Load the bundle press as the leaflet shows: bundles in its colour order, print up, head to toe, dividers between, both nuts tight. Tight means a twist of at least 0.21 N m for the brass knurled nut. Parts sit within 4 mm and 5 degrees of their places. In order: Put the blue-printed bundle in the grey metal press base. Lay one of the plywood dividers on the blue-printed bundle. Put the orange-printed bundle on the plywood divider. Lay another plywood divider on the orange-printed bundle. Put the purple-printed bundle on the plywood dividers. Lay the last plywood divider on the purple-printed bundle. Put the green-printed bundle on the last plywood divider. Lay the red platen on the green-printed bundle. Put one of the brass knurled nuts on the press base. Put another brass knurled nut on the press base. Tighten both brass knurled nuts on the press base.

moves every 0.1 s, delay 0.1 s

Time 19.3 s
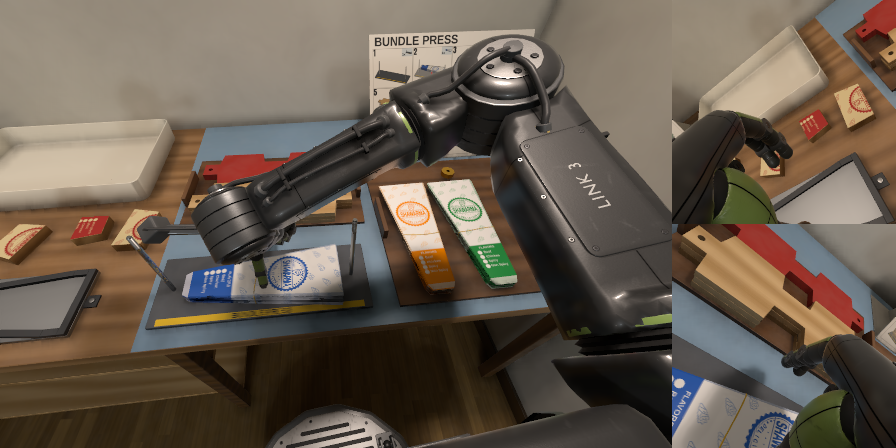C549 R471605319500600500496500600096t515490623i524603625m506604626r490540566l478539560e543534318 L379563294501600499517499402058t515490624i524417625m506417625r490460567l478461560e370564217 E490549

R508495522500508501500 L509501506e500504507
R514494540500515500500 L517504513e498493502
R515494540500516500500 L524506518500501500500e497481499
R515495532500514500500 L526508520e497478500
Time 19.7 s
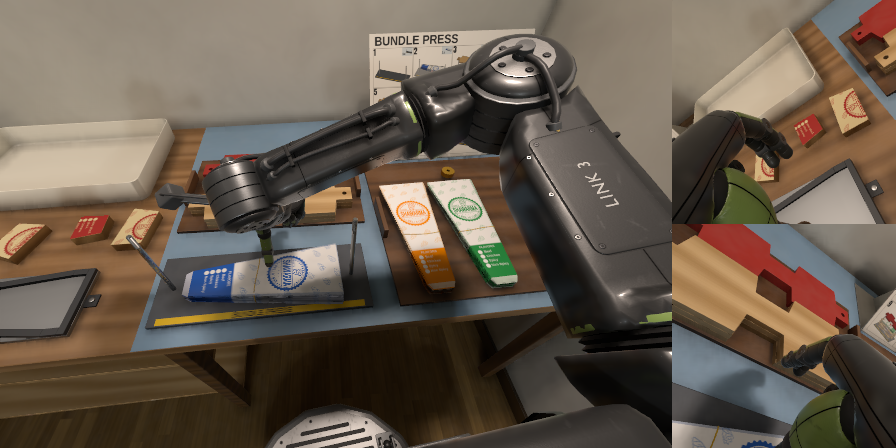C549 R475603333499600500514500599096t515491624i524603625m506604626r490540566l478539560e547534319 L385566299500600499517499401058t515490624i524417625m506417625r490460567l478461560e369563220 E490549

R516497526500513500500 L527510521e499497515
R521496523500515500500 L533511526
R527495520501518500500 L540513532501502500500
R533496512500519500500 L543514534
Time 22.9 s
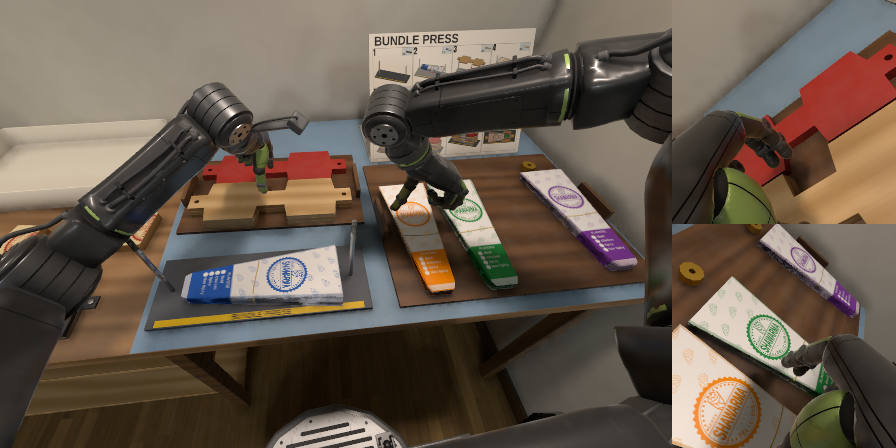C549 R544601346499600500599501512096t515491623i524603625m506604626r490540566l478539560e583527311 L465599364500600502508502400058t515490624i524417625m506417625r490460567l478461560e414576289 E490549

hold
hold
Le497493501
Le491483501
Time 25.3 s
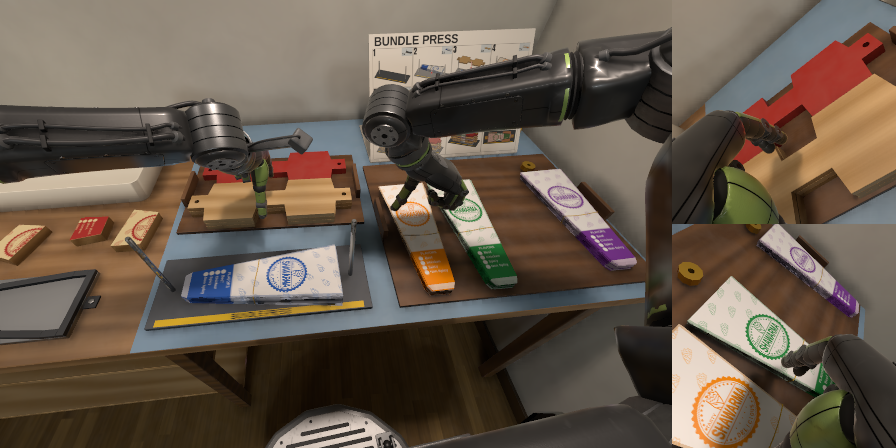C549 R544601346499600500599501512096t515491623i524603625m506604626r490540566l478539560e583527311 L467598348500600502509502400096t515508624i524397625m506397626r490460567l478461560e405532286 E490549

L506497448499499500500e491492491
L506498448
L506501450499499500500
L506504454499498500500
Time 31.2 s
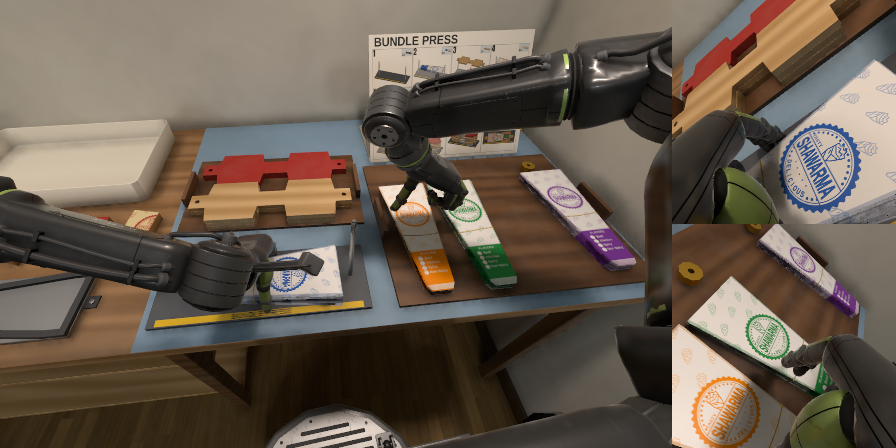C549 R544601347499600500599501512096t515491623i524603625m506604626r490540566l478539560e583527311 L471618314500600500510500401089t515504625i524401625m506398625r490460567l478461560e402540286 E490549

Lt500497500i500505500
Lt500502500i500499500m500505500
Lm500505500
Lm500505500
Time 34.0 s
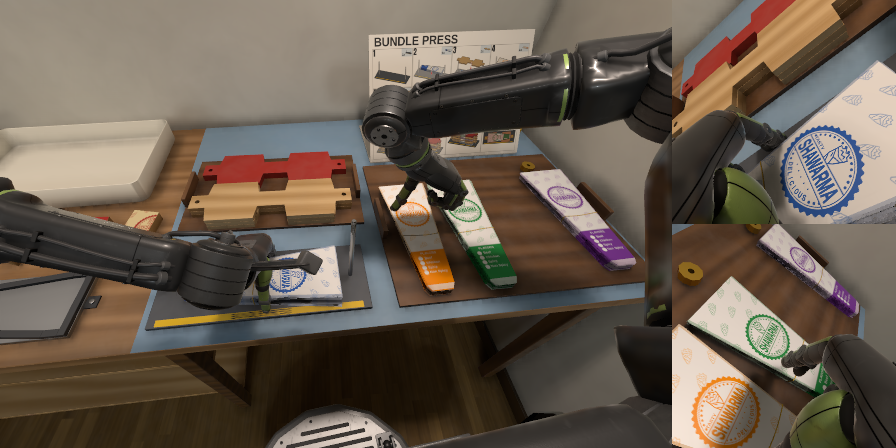C549 R544601347499600500599501512096t515491623i524603625m506604626r490540566l478539560e583527311 L470617314500600500510500401096t515511623i524397625m506395625r491460562l479461556e401540285 E490549

L499484499t500499501i500498500r499500502l500500503
L499480503r500500502l500500502
L499476512r500500502e498483494
L498476524l500500501e498482494
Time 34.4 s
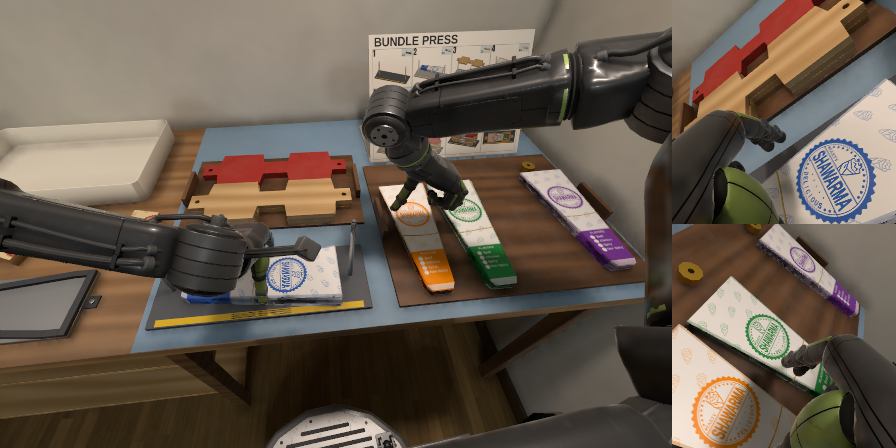C549 R544601347499600500599501512096t515491623i524603625m506604626r490540566l478539560e583527311 L470610315500600500510500401096t515511623i524396625m506396625r490460565l479461559e400537284 E490549

L496481537500501500500
L495487545
L494490547500501500500
L495491547e508499506
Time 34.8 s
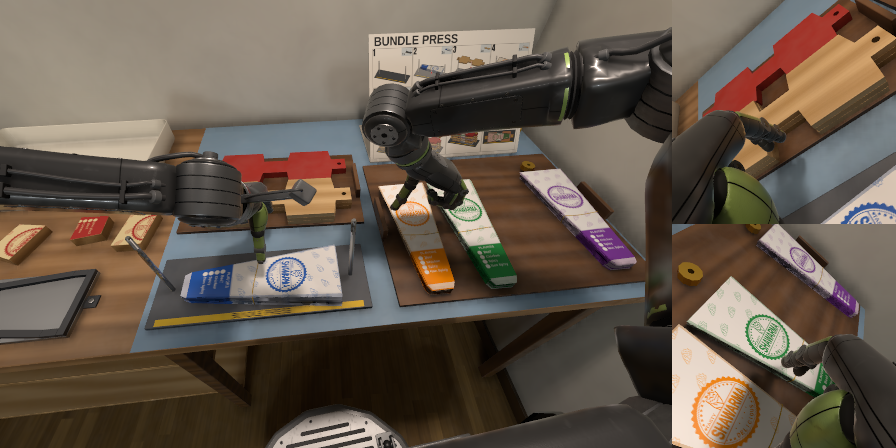C549 R544601347499600500599501512096t515491623i524603625m506604626r490540566l478539560e583527311 L468603335500600500509500400096t515510624i524396625m506396625r490460566l479461560e401532283 E490549

L495492547501501500500e511500508
L495494547501501500500e513503510
L495497545501501500500e514507511
L496502538501501500500e514509511
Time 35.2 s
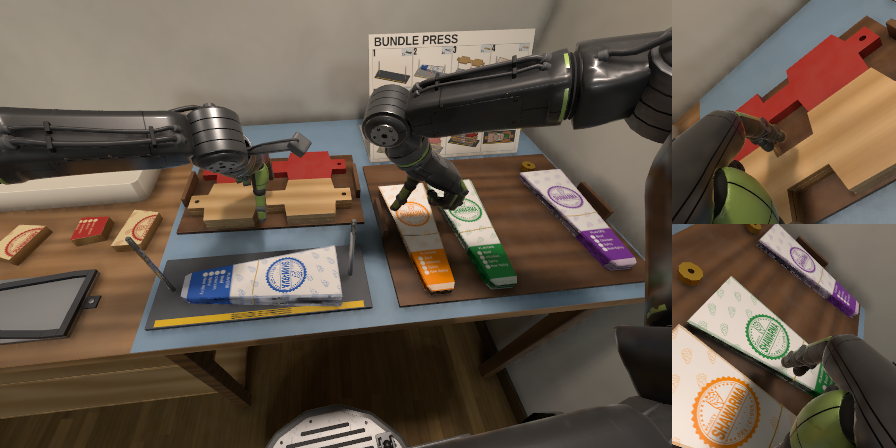C549 R544601347499600500599501512096t515491623i524603625m506604626r490540566l478539560e583527311 L466601356500600500508500400096t515510624i524396625m506396625r490460566l479461560e406533287 E490549

L497508525
L498509512
L499505503
hold
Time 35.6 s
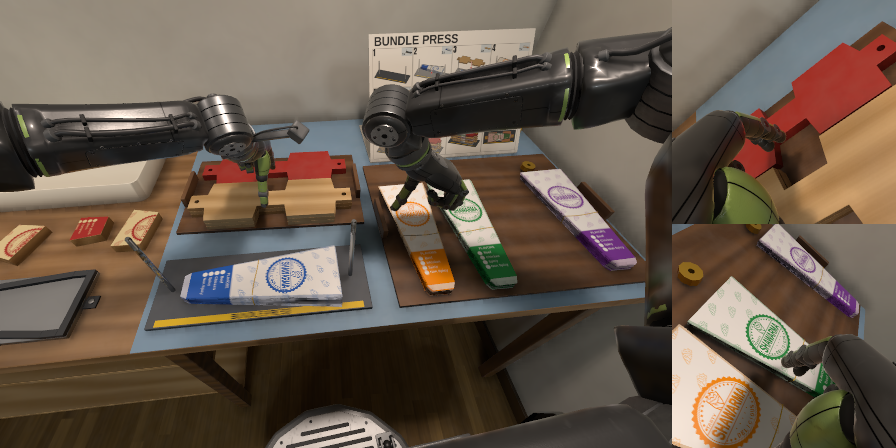C549 R544601346499600500599501512096t515491623i524603625m506604626r490540566l478539560e583527311 L465604363500600500507500400096t515510624i524396625m506396625r490460566l479461560e409536289 E490549

hold
L500500499
L500500498
L501499491
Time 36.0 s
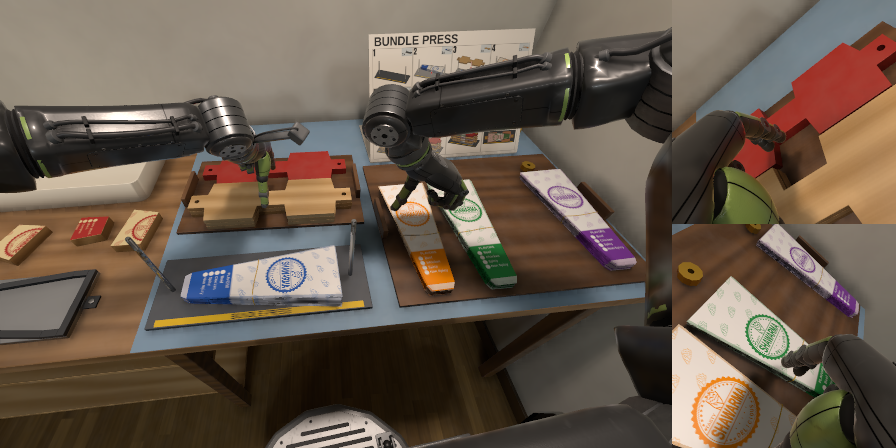C549 R544601347499600500599501512096t515491623i524603625m506604626r490540566l478539560e583527311 L465604363500600500507500400096t515510624i524396625m506396625r490460566l479461560e409536290 E490549

L501499482
L503499469
L504499458500499500500e488494491
L505500452500498500500e488491490
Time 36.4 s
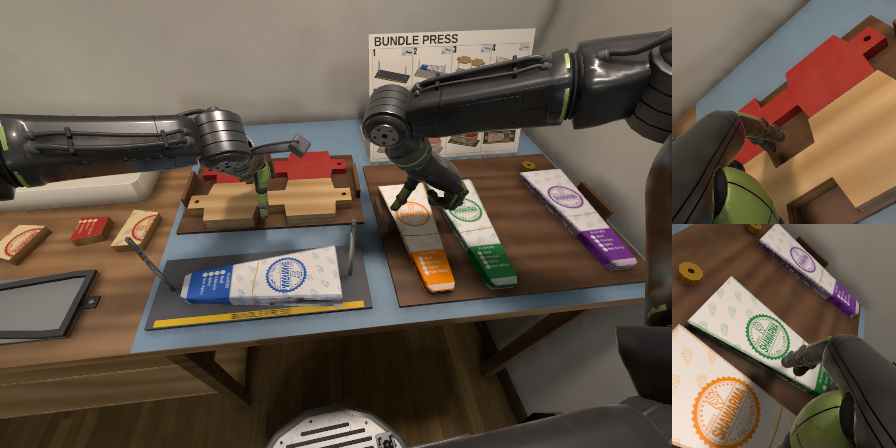C549 R544601346499600500599501512096t515491623i524603625m506604626r490540566l478539560e583527311 L467604351500600501508501400096t515510624i524396625m506396625r490460566l479461560e405534286 E490549

L505500450e490493491
L506500450499499500500e491495492
L506501450499499500500e493496494
L505502450499498500500e495497496
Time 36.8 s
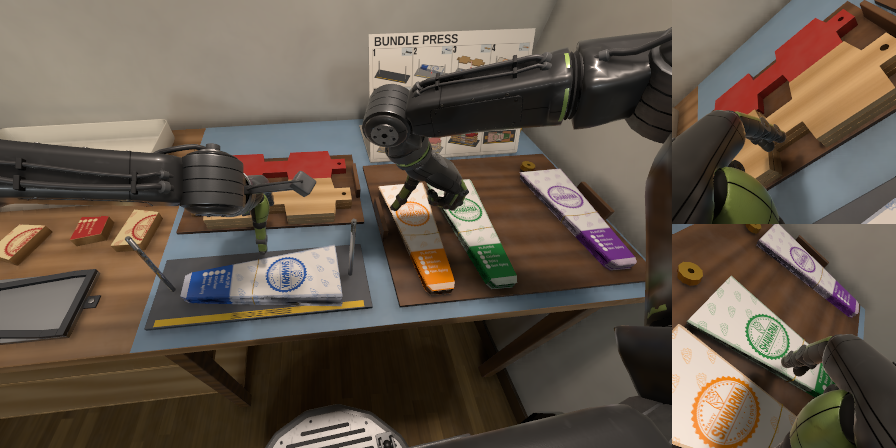C549 R544601347499600500599501512096t515491623i524603625m506604626r490540566l478539560e583527311 L469604332500600501510501400096t515510624i524396625m506396625r490460566l479461560e401532284 E490549

L505503453e499499499
L504506464e502502502
L503508477e502504503
L501507488
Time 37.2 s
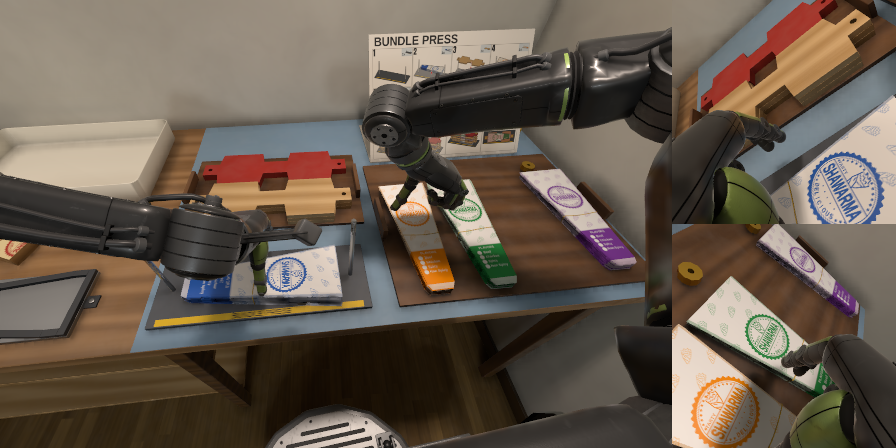C549 R544601347499600500599501512096t515491623i524603625m506604626r490540566l478539560e583527312 L471606315500600501511501401096t515510624i524396625m506396625r490460566l479461560e400532283 E490549

hold
hold
hold
L500507500
L500515500500501500500
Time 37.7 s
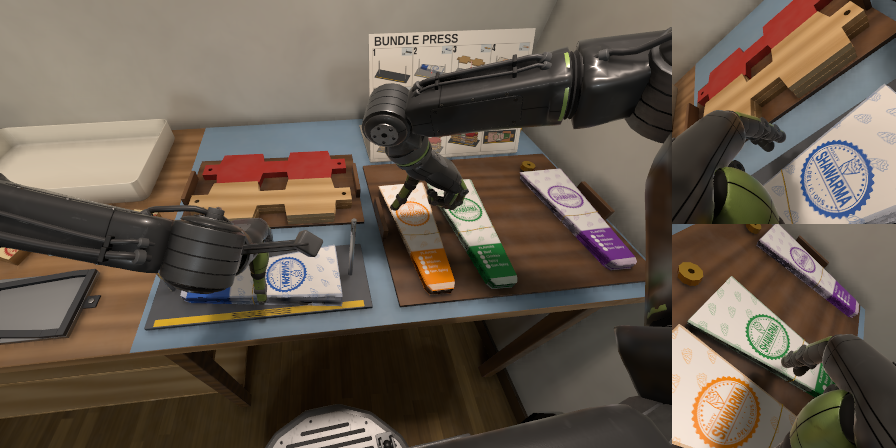C549 R544601347499600500599501512096t515491623i524603625m506604626r490540566l478539560e583527311 L471607313500600500511500401096t515510624i524396625m506396625r490460566l479461560e401533283 E490549

L500516500
L500514500
L500512500
L499510499
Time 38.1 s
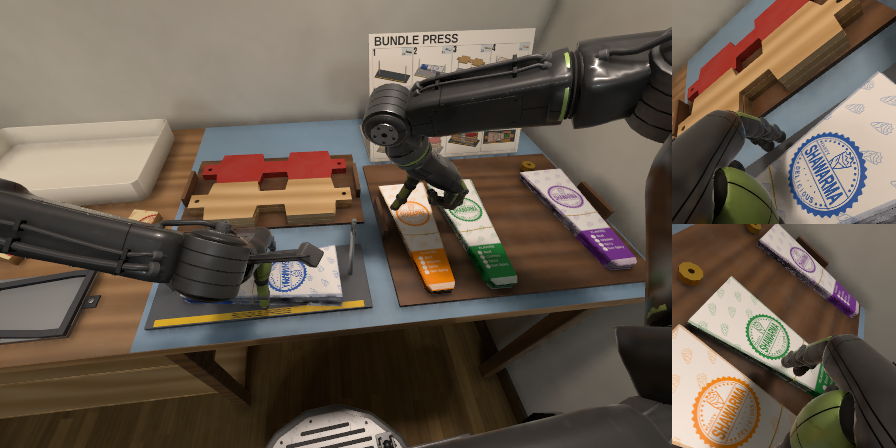C549 R544601347499600500599501512096t515491623i524603625m506604626r490540566l478539560e583527311 L471615314500600500510500401096t515510624i524396625m506396625r490460566l479461560e401539285 E490549

L499506501
L499502503e502499501
L499499504
L500498504
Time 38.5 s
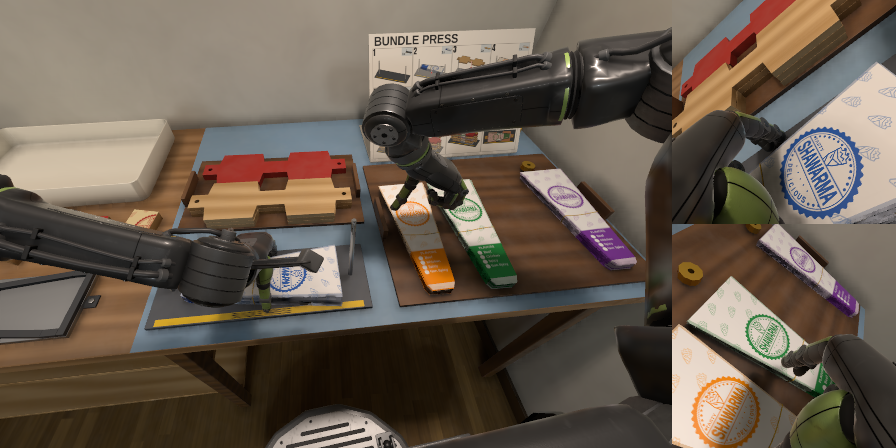C549 R544601347499600500599501512096t515491623i524603625m506604626r490540566l478539560e583527311 L471618315500600500510500401096t515510624i524396625m506396625r490460566l479461560e402539286 E490549

hold
L500499500
L499499500
hold
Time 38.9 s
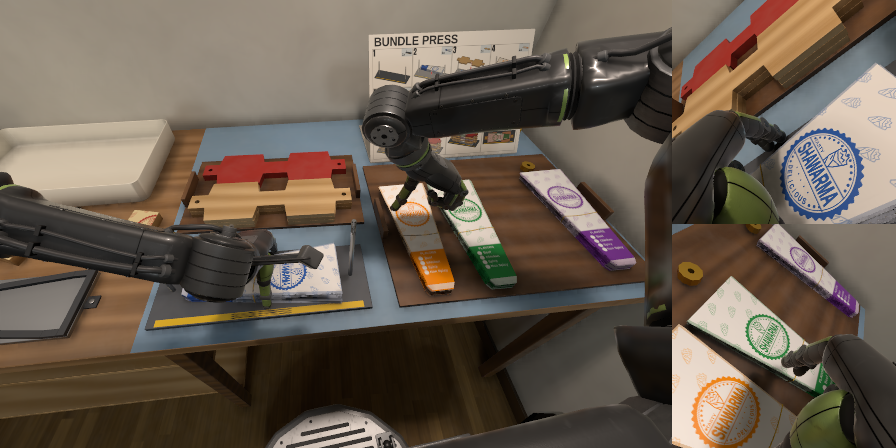C549 R544601347499600500599501512096t515491623i524603625m506604626r490540566l478539560e583527311 L471618316500600500510500401096t515510624i524396625m506396625r490460566l479461560e402539286 E490549

hold
L500499499
hold
L500497497
L500494495
L500487496
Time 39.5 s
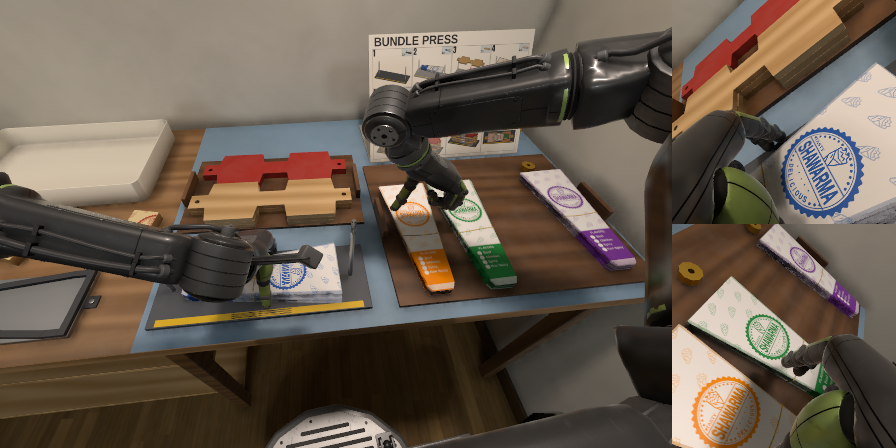C549 R544601347499600500599501512096t515491623i524603625m506604626r490540566l478539560e583527311 L470617315500600500510500401096t515510624i524396625m506396625r490460566l479461560e401539285 E490549

L500479500
L499475508
L498475518500501500500e497483493
L497479531e500487496
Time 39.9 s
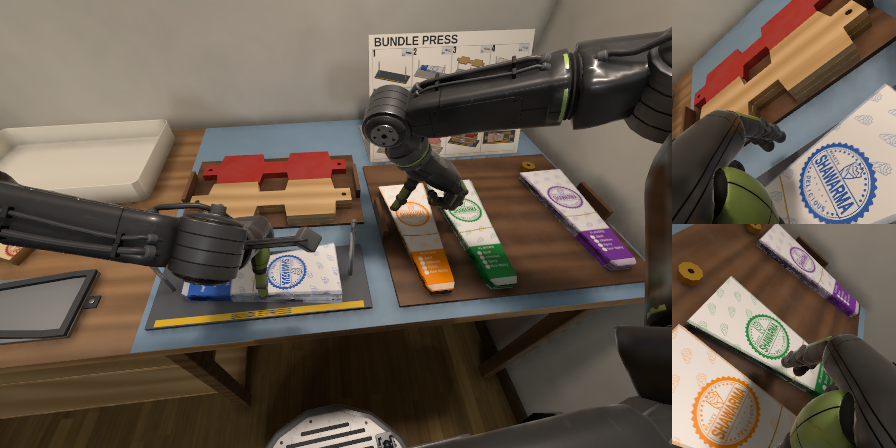C549 R544601347499600500599501512096t515491623i524603625m506604626r490540566l478539560e583527311 L470607319500600500510500400096t515510624i524396625m506396625r490460566l479461560e400533283 E490549

L496485542e502495500
L494490547500501500500e505499503
L494492547e506501505
L494492546501501500500e509502507
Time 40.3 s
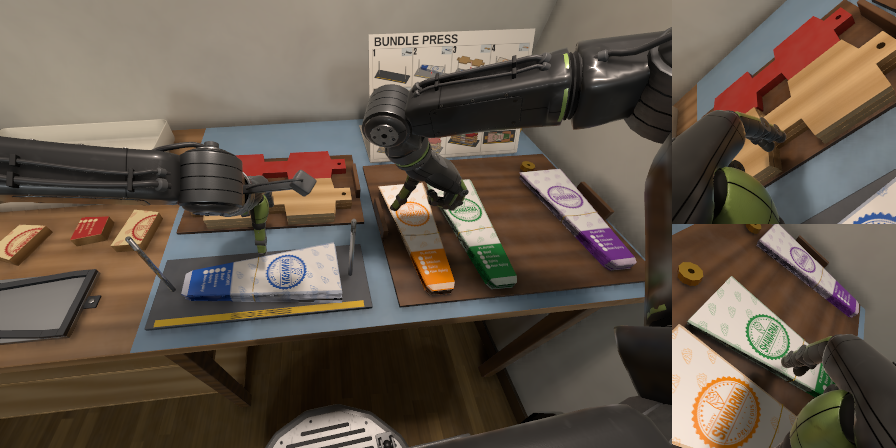C549 R544601347499600500599501512096t515491623i524603625m506604626r490540566l478539560e583527311 L468603336500600499509499400096t515510624i524396625m506396625r490460566l479461560e401531283 E490549

L494494546e511505509
L495497545501501500500e514506511
L495500542e514509511
L496506530e511510509
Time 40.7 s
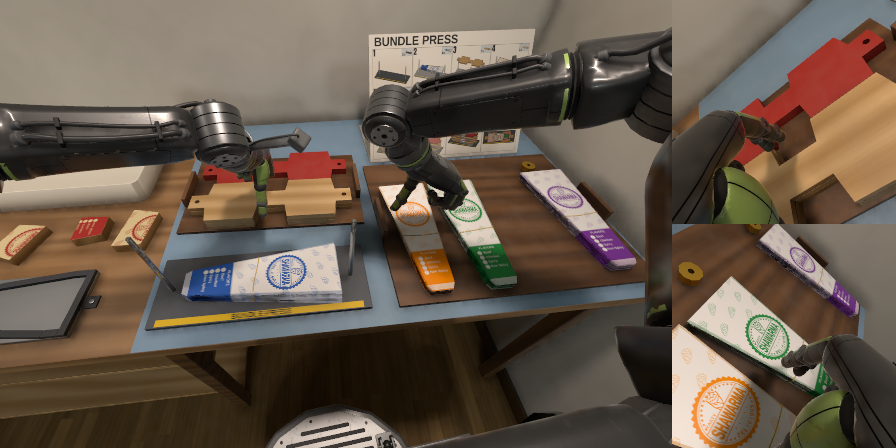C549 R544601347499600500599501512096t515491623i524603625m506604626r490540566l478539560e583527311 L466601359500600499507499400096t515510624i524396625m506396625r490460566l479461560e408534288 E490549

L498510516
L499507506
hold
hold
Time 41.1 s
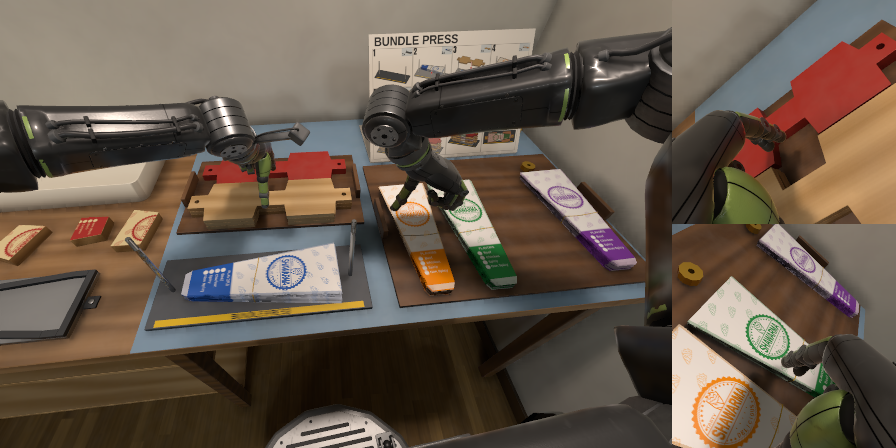C549 R544601346499600500599501512096t515491623i524603625m506604626r490540566l478539560e583527311 L465605364500600500507500400096t515510624i524395625m506396625r490460566l479461560e410536290 E490549

hold
L500506499t500492501i500507501m500506500
L500513499t500486501i500515501m500512500
L500518499t500487501m500512500
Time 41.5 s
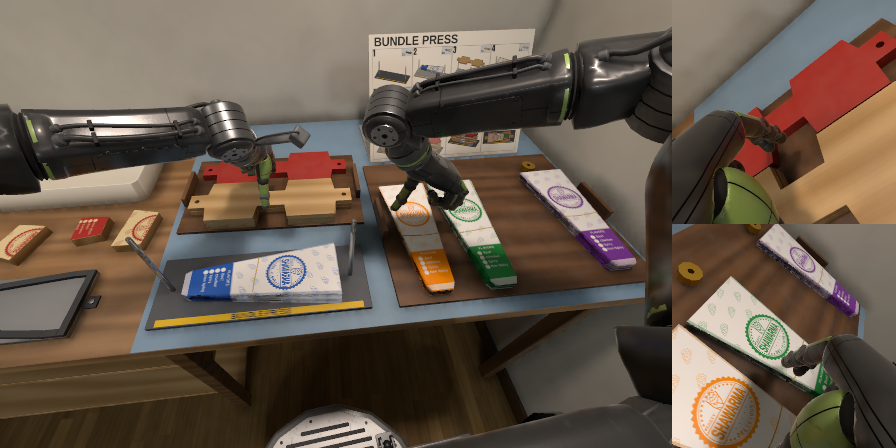C549 R544601347499600500599501512096t515491623i524603625m506604626r490540566l478539560e583527311 L465608364500600500507500400086t515503625i523403626m506401625r490460566l479461560e410538290 E490549

L500518499t500490500i500511500m500512500
L500515499t500497500i500499500m500503500
L499510499t500496500i500502500m500503500l500500499
L499505499t500497500i500504500m500505500l501500500
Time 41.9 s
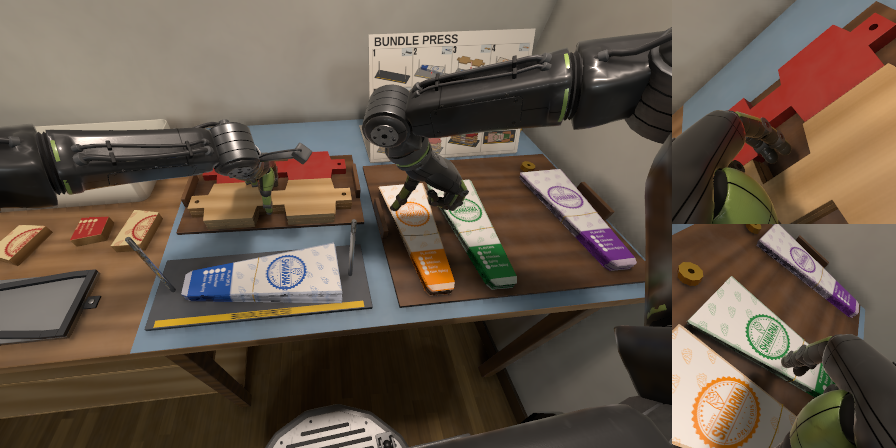C549 R544601346499600500599501512096t515491623i524603625m506604626r490540566l478539560e583527311 L466614364500600500507500400069t515495625i524410626m506411625r490460566l479461560e410541291 E490549

Li500504500m500505500
Lt500498500i500504500m500505500
Lt500501500i500499500m500501500
Lt500495500i500502500m500503500r500500499l500500499
Lt500497500i500504500m500505500r500500501l499500500
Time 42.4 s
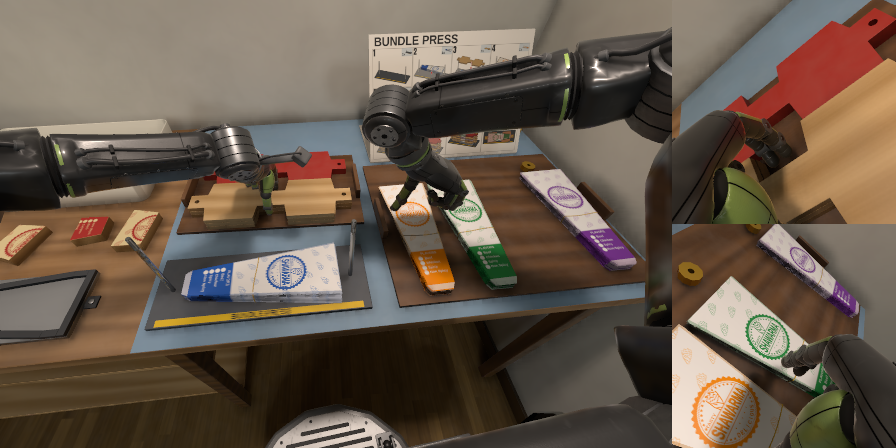C549 R544601346499600500599501512096t515491623i524603625m506604626r490540566l478539560e583527311 L465615364500600500507500400061t515492625i523415626m506416625r490460566l479461560e410542291 E490549

Li500504500
Lt500497500i500504500m500505500r500500501
Lt500496500i500505500m500505500l501500500
Li500505500m500505500
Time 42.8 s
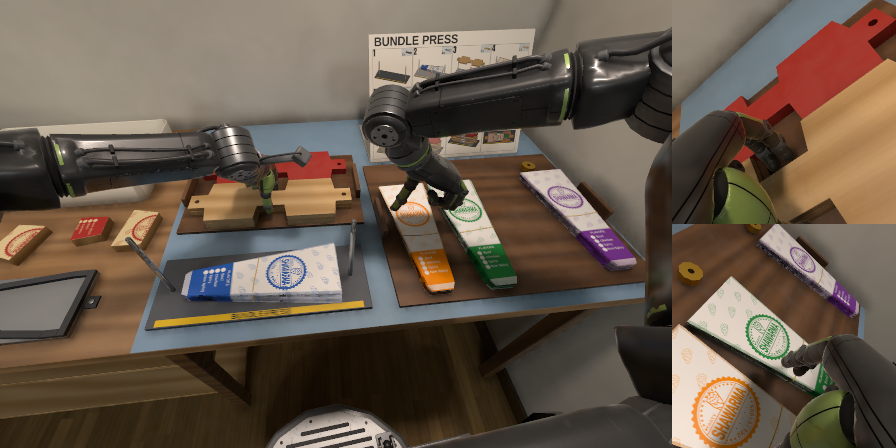C549 R544601346499600500599501512096t515491623i524603625m506604626r490540566l478539560e583527311 L465615364500600500507500400052t515488625i523419626m506422625r490460566l478461560e410542291 E490549

Lt500496500i500505500m500505500
Lt500496500i500506500m500505500
Lt500500499i500506500m500505500
Li500506500m500500499
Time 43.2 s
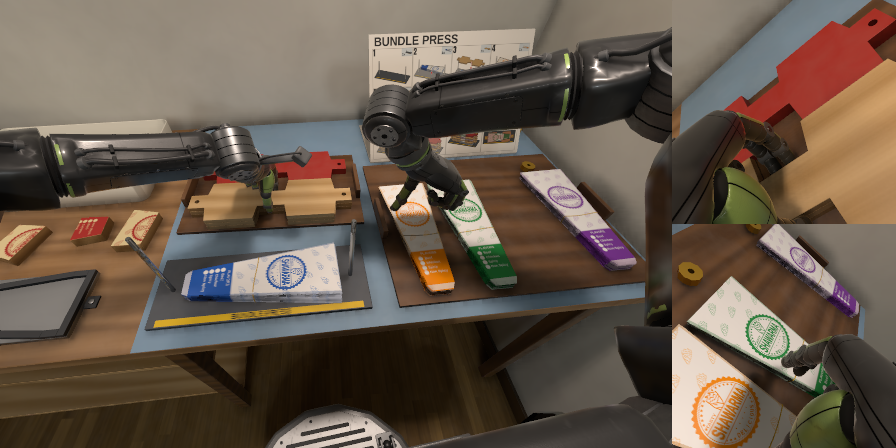C549 R544601346499600500599501512096t515491623i524603625m506604626r490540566l478539560e583527311 L465615364500600500507500400044t515485625i523425626m506426626r490460566l479461560e410542291 E490549

Lt500492499i500503499m500503499r500500499
Lt501478496i499507498m500508497r500500497l500499498
Lt503466492i499513496m500514495l500500497
L500498499t503465491i498516496m500516495r500500497l501500497
